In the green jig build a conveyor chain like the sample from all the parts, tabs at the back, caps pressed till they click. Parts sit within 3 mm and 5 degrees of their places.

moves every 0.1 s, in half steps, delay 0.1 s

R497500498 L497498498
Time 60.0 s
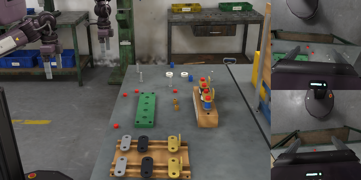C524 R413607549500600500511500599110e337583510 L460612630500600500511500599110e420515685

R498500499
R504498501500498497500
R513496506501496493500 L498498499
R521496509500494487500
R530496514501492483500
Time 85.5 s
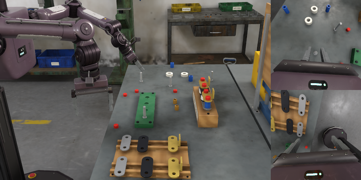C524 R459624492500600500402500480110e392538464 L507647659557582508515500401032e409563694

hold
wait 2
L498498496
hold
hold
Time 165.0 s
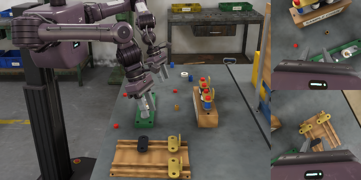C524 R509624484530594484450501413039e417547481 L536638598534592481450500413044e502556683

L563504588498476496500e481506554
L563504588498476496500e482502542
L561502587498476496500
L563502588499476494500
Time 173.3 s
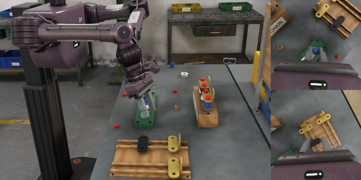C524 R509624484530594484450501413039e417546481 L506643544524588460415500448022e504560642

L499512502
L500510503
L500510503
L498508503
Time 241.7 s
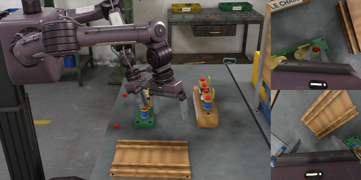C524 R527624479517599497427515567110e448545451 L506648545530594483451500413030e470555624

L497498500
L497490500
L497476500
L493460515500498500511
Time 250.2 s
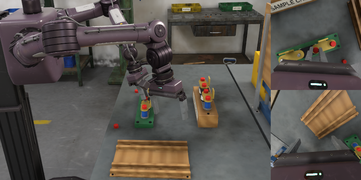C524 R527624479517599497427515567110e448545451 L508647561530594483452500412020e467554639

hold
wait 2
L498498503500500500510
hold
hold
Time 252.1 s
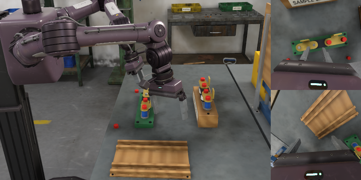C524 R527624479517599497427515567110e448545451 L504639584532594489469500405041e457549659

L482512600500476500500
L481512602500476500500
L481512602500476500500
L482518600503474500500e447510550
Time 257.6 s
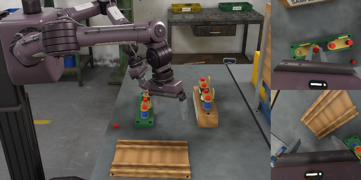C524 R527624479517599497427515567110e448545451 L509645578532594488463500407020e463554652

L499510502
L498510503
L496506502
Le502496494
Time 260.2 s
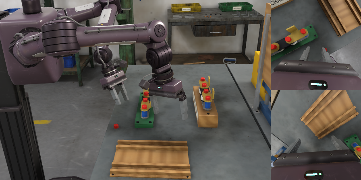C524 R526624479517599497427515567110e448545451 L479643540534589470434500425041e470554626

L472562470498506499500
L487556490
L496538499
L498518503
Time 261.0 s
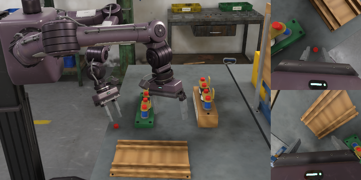C524 R526624479517599497427515567110e448545451 L474656533534588468431500428041e471562620

L499514502
L499526502e501510493
L499532502
L499528502
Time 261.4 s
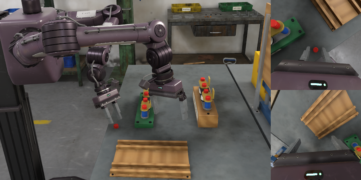C524 R527624479517599497427515567110e448545451 L475661533533589468431500428041e472564619

L497518500
L498508503
hold
hold
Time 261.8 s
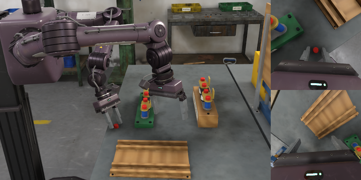C524 R527624479517599497427515567110e448545451 L475665533534588468431500428041e472566618

L497498500500502500460
hold
L499498502
hold
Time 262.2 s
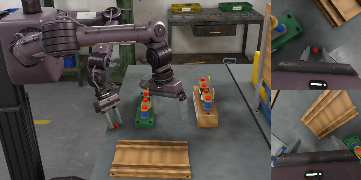C524 R527624479517599497427515567110e448545451 L474664533533589467430500428041e472565618

hold
hold
hold
hold
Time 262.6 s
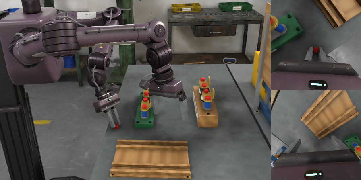C524 R527624479517599497427515567110e448545451 L475664533533589467430500428020e472565618

L499496502
L499486502
L498472503
L501448508
L508430519501498498500
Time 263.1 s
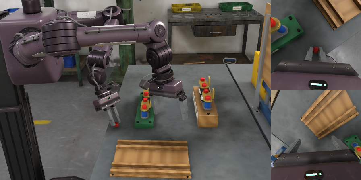C524 R527624479517599497427515567110e448545451 L475660534533589467430500428020e471562620

L524436544500488500500
L541452571500480500500
L550464585500478500500
L550470588500478500500e479474578
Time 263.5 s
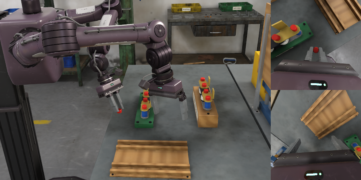C524 R526624479517599497427515567110e448545451 L482647545537588471438500422020e469554634

L547472588500480500500
L549472587501480498500
L549472587501478498500
L550472588500478500500
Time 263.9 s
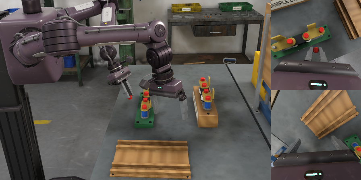C524 R527624479517599497427515567110e448545451 L493641564541588477451500413020e463550650

L550472588500480500500
L549472590500478500500e463488553
L549474590500478500500e464488545
L545482584500478500500
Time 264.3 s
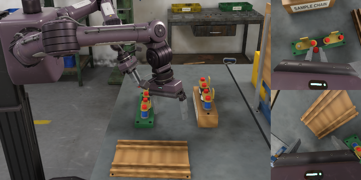C524 R527624479517599497427515567110e448545451 L504635583544588484466500406020e454548663

L534514563501484498500
L522544540501492498500
L509548520
L501532506500498500500
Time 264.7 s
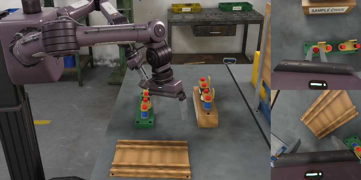C524 R527624479517599497427515567110e448545451 L511640595546588489476500403020e452552667

L497514500
hold
L497498500
hold
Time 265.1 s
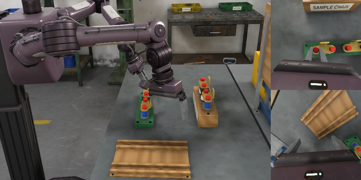C524 R526624479517599497427515567110e448545451 L511643595545588489476500403020e453553667

hold
hold
L497506500
L496510502
L498512503
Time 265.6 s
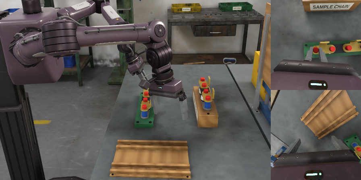C524 R527624479517599497427515567110e448545451 L511645595545588489476500403020e453554667

L499510502
L497510500
L497510500
L496510502
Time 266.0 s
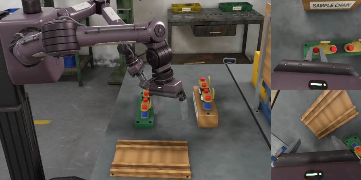C524 R526624479517599497427515567110e448545451 L511647595546588489476500403020e453555667

hold
hold
hold
hold
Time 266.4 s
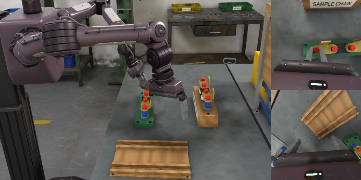C524 R527624479517599496427515567110e448545451 L511648595545588489476500403020e454555667

hold
hold
L497498500
hold
hold
L499498502500500500510
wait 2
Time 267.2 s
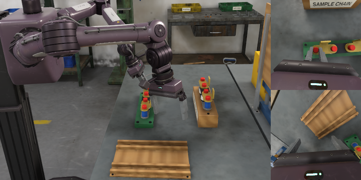C524 R527624479517599496427515567110e448545451 L511648595545588489476500403020e454555666

L497498500
hold
hold
hold
L499490502
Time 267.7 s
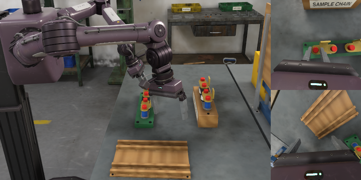C524 R527624479517599497427515567110e448545451 L511648595545588489476500403030e454555666

L499480502
L496474502
L497476500
L499486502
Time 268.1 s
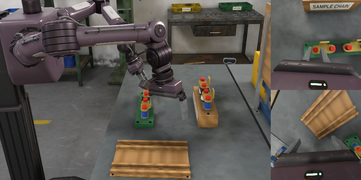C524 R526624479517599496427515567110e448545451 L511643595545588489476500403030e453553667

hold
hold
L497500500500500500470
hold
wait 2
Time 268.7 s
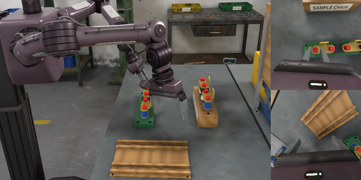C524 R527624479517599496427515567110e448545451 L511643595545588489476500403030e453553667

L499498502
hold
hold
hold
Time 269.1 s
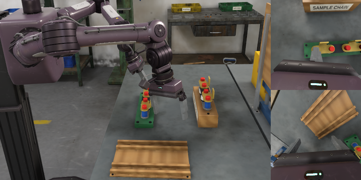C524 R527624479517599496427515567110e448545451 L511643595545588489476500403000e453553667

L499502502
L503506500
L506512499
L502518501e507506495
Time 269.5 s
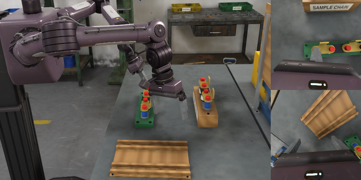C524 R526624479517599496427515567110e448545451 L512644595545588489476500403000e453554666

L499524502e505508497
L497524500e507510495
L495530503
hold
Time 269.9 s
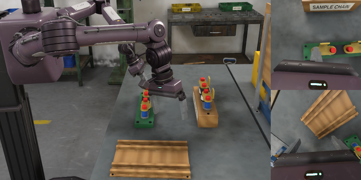C524 R526624479517598497427515567110e449545451 L512646595547588489476500403000e454554666

L496518502
L496498502
L495484493
L494476475
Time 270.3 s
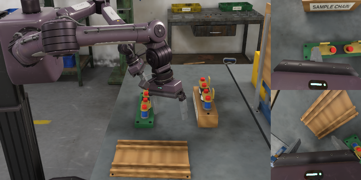C524 R527624479516599496427515567110e449545451 L512645595545588489476500403000e454554665

L490478454
L490488439
L491500437
L494510449
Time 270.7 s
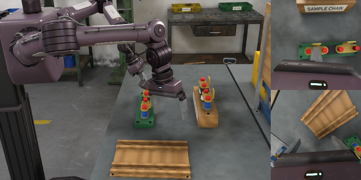C524 R526624479517599496427515567110e448545451 L511642584545588489476500403000e460553656

L495516471e519504466
L496518489
L497520500
L496524502
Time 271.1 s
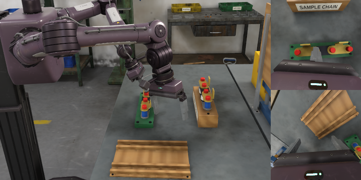C524 R527624479517599497427515567110e448545451 L511645578546588489476500403000e463554652

L495530503
hold
L496518505
L496498505
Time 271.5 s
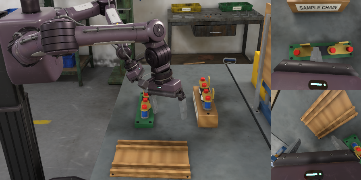C524 R526624479517599497427515567110e449545451 L511646578547587489476500403000e463554652

L497486495
L493476477
L489478456
L490488439
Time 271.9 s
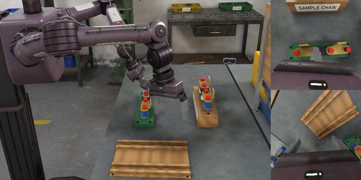C524 R527624479517599496427515567110e448545451 L510643574545588489476500403000e464552647

L490500439
L494508449
L495516471
L496520489
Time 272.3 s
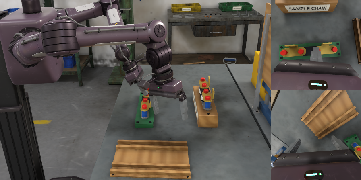C524 R527624479517599497427515567110e448545451 L509644562545589489476500403000e468554637

L497522500e503510492
L498524503e503510492
L496530505
hold
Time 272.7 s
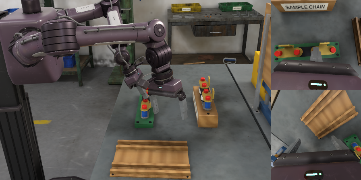C524 R526623479517598496427515567110e449545451 L509646561547588489476500403000e469555636

L498518506
L498498506
L497486495
L495476478
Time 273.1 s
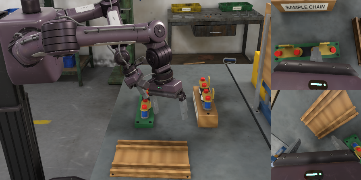C524 R527624479516599497427514567110e449545451 L509645561545588489476500403000e469554636

L489478459
L489488440
L491500437
L493508448
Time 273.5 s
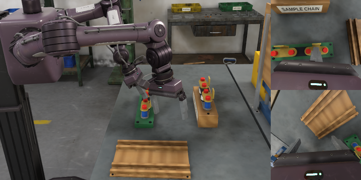C524 R526624479517599497427515567110e448545451 L507642550545588489476500403000e470554625

L494514469
L496520489
L497522500
L498524503
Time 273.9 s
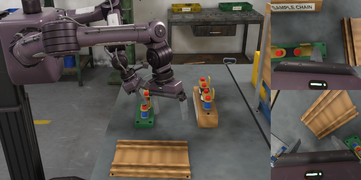C524 R527624479517599497427515567110e448545451 L507645544545588489476500403000e471556620

L499530504
L499528504
L499516504
L499496504e498492499
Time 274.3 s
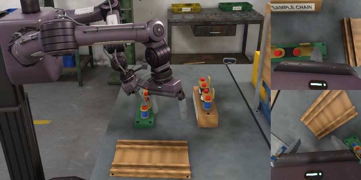C524 R526624479517599496427515567110e449545451 L507646544547588489476500403000e471557620

L499486504e497484500
Le499492502
hold
hold
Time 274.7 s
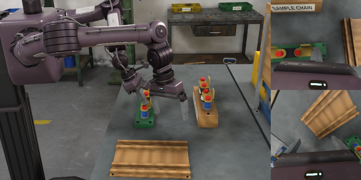C524 R527624479517599497427515567110e448545451 L507644544545588489476500403000e471555620

hold
L499484502
L498466503500500500540
L492442514500500500540
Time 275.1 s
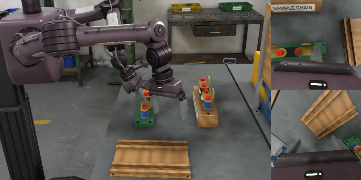C524 R527624479517599497427515567110e448545451 L507642544545588489476500403000e470553621

L480426528500500500540
L462430551500500500540e483456553
L450442573500500500540e472440565
L448452579500500500540e467446571
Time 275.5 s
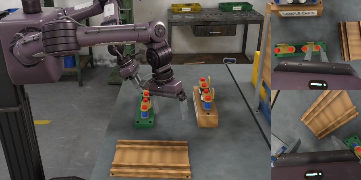C524 R527624479517599497427515567110e448545451 L501628552545588489476500403038e466542632

L451458571500500500540e465454564
L463470553500500500540e467458542
L477480533502500501536e476472524
L488490516e490490510
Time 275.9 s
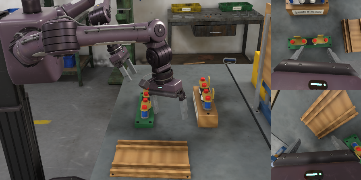C524 R526624479517599496427515567110e448545451 L492620566546588488476500403095e459533643

hold
hold
hold
hold
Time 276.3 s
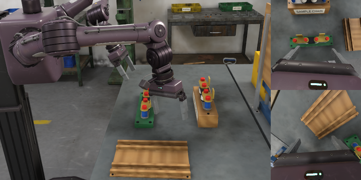C524 R527624479517599497427515567110e448545451 L492619566545589489476500403110e459533643

hold
hold
hold
hold
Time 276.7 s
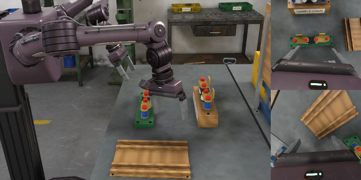C524 R527624479517599497427515567110e448545451 L492619566545589489476500403110e459533643

hold
hold
hold
hold
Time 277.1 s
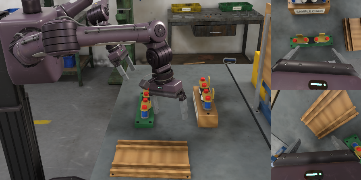C524 R527624479517599497427515567110e448545451 L492619566545589489476500403110e459533643

done
